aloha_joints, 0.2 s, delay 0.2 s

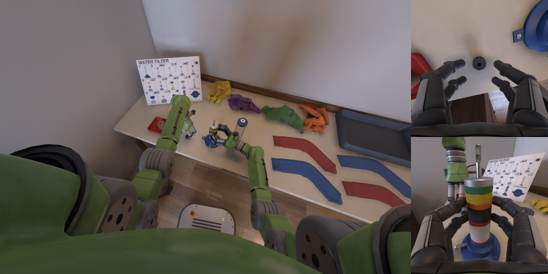R joints -1 -5 24 58 118 -77 6, 550 36 119, 42 91 0, 91 -42 0, 40, tips 18 -28 146, 18 28 146, -18 28 146, -18 -28 146. L joints 1 -1 65 29 38 -114 97, 550 205 58, -1 0 -100, -50 -87 1, 51, tips 18 33 147, 18 -34 147, -18 -34 147, -18 33 147. Torso joints 714. Base. Camera 101 11 786, 52 9 -85, 16 -99 0
[0.017, -0.023, 1.140, 0.506, 0.661, -1.990, 1.687, 0.41, 0.018, 0.033, 0.147, 0.018, -0.034, 0.147, -0.018, -0.034, 0.147, -0.018, 0.033, 0.147, -0.016, -0.091, 0.422, 1.007, 2.057, -1.335, 0.113, 0.32, 0.018, -0.028, 0.146, 0.018, 0.028, 0.146, -0.018, 0.028, 0.146, -0.018, -0.028, 0.146, 0.714, 0.000, 0.000, 0.000]

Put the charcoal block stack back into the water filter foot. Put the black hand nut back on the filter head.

[0.018, -0.016, 1.085, 0.509, 0.626, -1.923, 1.651, 0.21, 0.018, 0.022, 0.146, 0.018, -0.021, 0.145, -0.018, -0.021, 0.146, -0.018, 0.020, 0.146, 0.010, -0.110, 0.428, 1.022, 2.060, -1.367, 0.130, 0.37, 0.018, -0.032, 0.146, 0.018, 0.032, 0.146, -0.018, 0.032, 0.147, -0.018, -0.031, 0.146, 0.714, 0.000, 0.000, 0.000]
